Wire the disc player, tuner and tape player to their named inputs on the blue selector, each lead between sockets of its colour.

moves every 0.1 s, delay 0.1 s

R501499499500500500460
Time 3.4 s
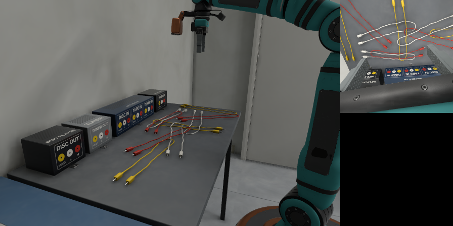C517 R537509516500600500475500403110

R499499498500498500460
R496501497500496501460
R485507495501488502460
R470516492501477504466
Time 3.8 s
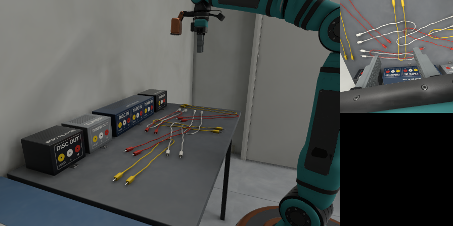C517 R537510516500600500478499403052

R453533488500464505500
R439551484500454507500
R430572483498447507500
R426588482497444508500
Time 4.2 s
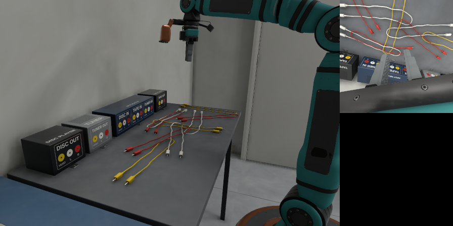C517 R521522512494600499519500402028

R424600481496443508500
R424606481495443508500
R428602481494445506500
R434594483493449505500
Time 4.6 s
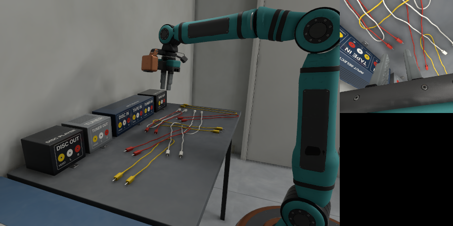C517 R495555506490599489575500434028

R448577486494459504500
R464559490496472503500
R480538493498484502500
R491522496499493501500
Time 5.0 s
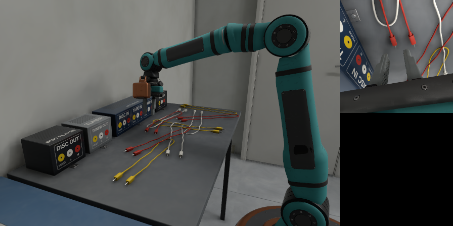C517 R478581502494598479597500474028

hold
hold
hold
hold
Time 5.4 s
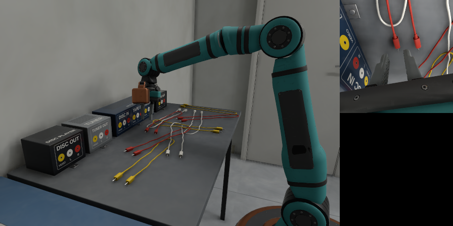C517 R476585502494597478597500478028

hold
hold
hold
R501498498
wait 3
R501499499500500500497
R501501499
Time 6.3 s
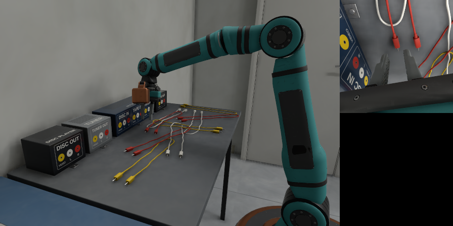C517 R477584502494597478597500478028

R501504499
R502513499
R502521498500501500500
R502527498
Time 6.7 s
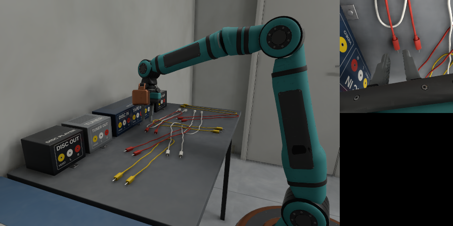C517 R477587502494597478597500477025

R501528498
R501522499
R501514499
R501506499
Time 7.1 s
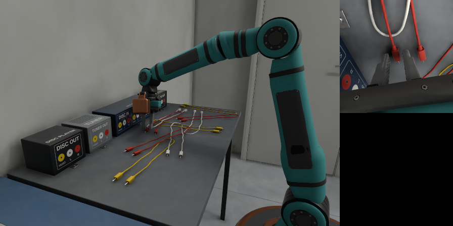C517 R477596501494597478597500477025

hold
hold
R500499499501500500475
hold
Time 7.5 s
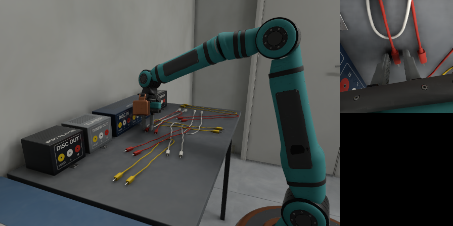C517 R477597501494597478597500477025

hold
R501499499500500500500
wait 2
R501491500
R501481500
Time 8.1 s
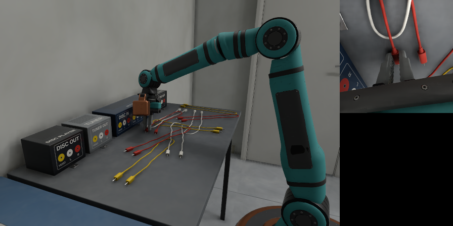C517 R477597501495597478597500477012

R501462503500503500500
R503450508500509500500
R506454523500522500500
R510468538500536500500
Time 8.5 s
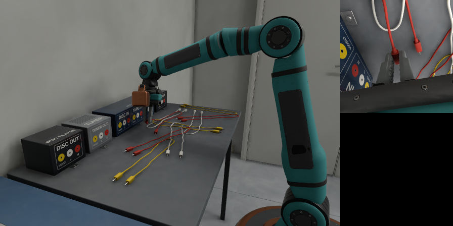C517 R477586503493597478596500471012

R513485554499549501500
R516494563499557501500
R518497568500562501500
R518498570500564501500
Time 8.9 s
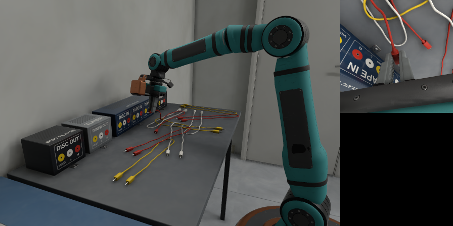C517 R482580521483597484566499425012

R518499570501564501500
R517499569501562501500
R515499561502555501500
R512501551502546501500
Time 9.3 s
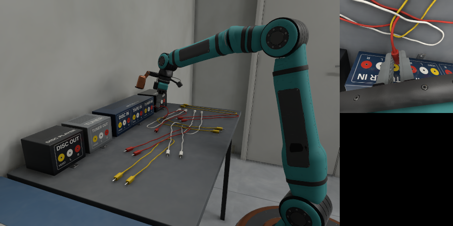C517 R487580544476597499498499400012

R505507535502532501500
R498515522501518500500
R493518511501508500500
R492517505
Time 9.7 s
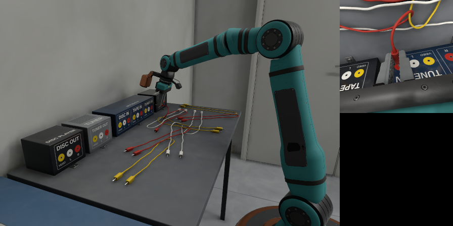C517 R489583557477597509463500407012

R495509501
hold
hold
hold
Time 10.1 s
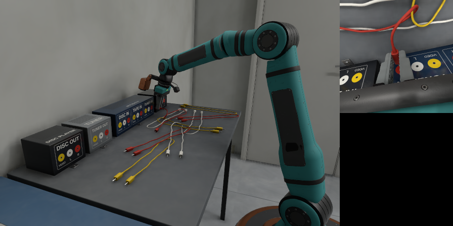C517 R487587558477597510461500408012

hold
hold
hold
hold
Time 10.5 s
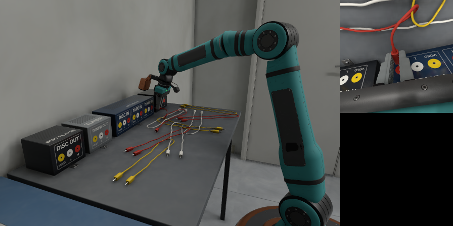C517 R487587558477597510461500408012

R500499499
R498499500
R496499500
R494499501
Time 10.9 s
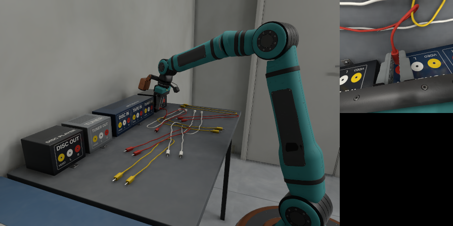C517 R487587558477597510461500408012

R494498501
R494498501
R495498501
R495498501
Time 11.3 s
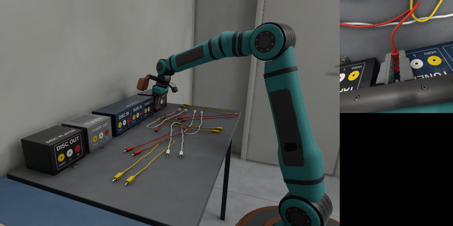C517 R484587558477597510461500408012

R495498501
R495498502
R494498502
R494498502
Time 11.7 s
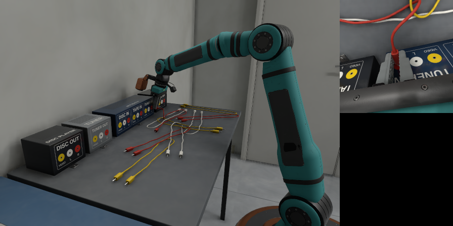C517 R483587559477597509461500408012

R494498502
R493498502
R494498502
hold
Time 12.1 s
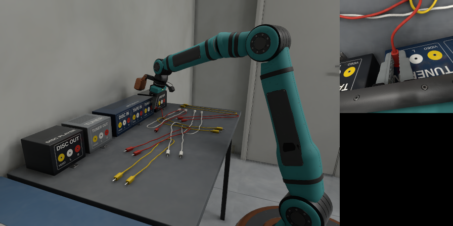C517 R481587560478597509461500408012

R496498501501500502500
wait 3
R499498500
R501498499
hold
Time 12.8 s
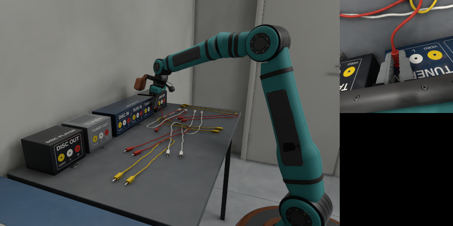C517 R481587560478597509462500408012

R501498499
hold
hold
R501498499500500500500
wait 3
R501498499500500500516
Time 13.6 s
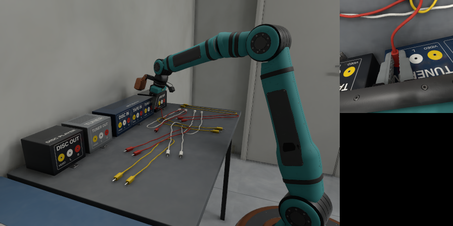C517 R481587560477597510461500408012

hold
hold
hold
R502496498
R504489497
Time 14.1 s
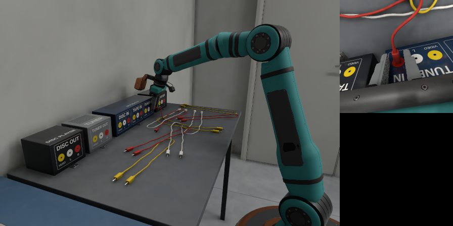C517 R481587560477597510461500408028

R508481497501501501500
R511476498501503501500
R515477501500510501500
R520484509500523500500
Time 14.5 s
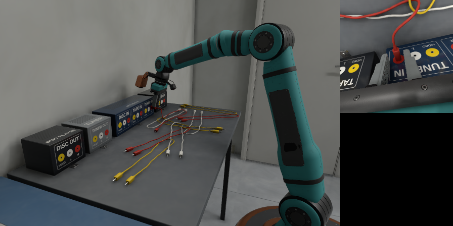C517 R483583559476597510460500408028

R526492517500536500500
R532497524500549500500
R537499528500556500500
R540498530500560500500
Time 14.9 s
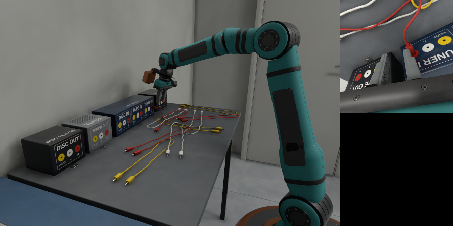C517 R491579564481597517431500428028

R541499531500562500500
R541498531501562500500
R541499530501561499500
R539498529501558499500
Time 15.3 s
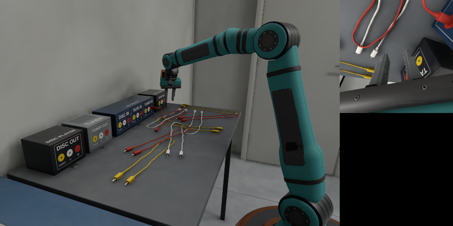C517 R504579574496597525401499490028

R534501525500551499500
R526507519500538499500
R517513512500525499500
R508515505
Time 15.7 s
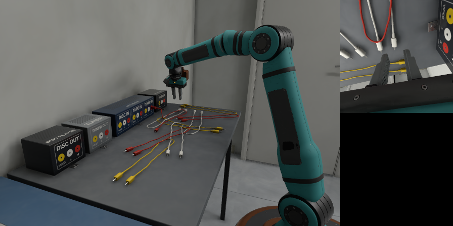C517 R516580583512597522413499549028

R504513501
hold
R501503499
hold
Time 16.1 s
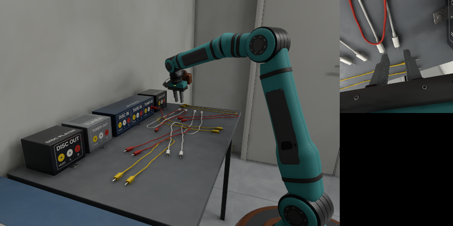C517 R518585585515597521418500558028

hold
R500500499498501502494
R499504499496501503500
R499512499493501505500
